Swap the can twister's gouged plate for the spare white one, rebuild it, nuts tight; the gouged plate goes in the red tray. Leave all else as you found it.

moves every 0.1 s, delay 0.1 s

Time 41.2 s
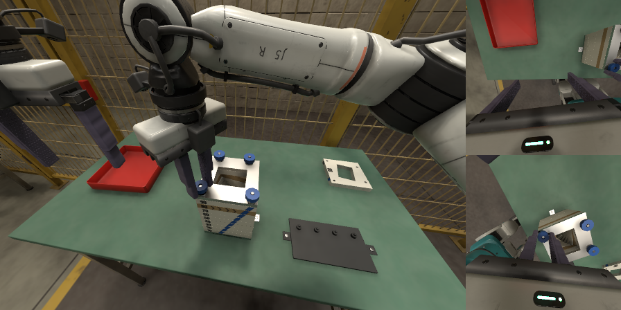C540 R482574300500600500565500576039e556521295 L426560305500600500600500496128e374519258 E501541

R500500500500504500500
R500500500500522500500
R500500500500541500500
R500500500500550500500e502488496
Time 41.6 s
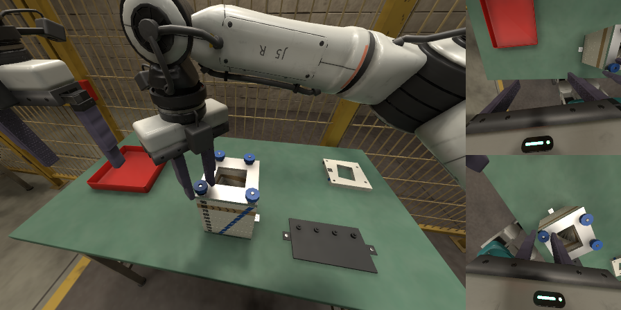C540 R482574300500600500580500560040e556520295 L426560305500600500600500496128e374519258 E501541

R500500500500552500500
R500500500500552500500
R500500500500552501500
R500500500500552500500
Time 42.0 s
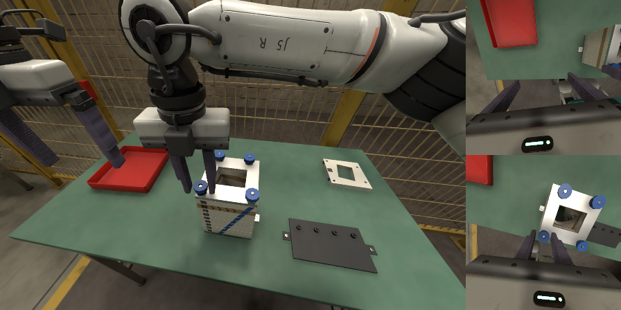C540 R482575300500600500599500487040e557515293 L426560305500600500600500496128e374519258 E501541

R500500500499552500500
R500500500500552500500e501486494
R500500500500552500500
R500499500500552500500
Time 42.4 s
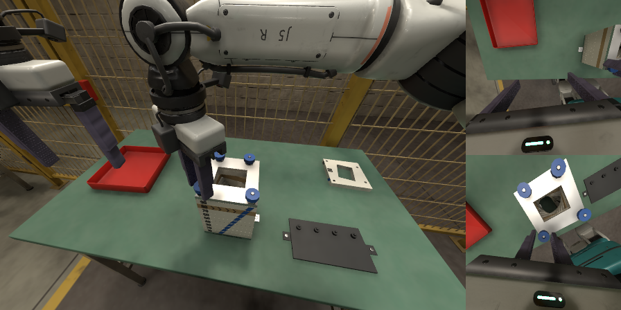C541 R483575300500600500560500420040e557511291 L426560305500600500600500496128e374519258 E501541

R500500500500552501500
R500500500500552501500
R500500500500552500500e498484491
R500500500500552500500
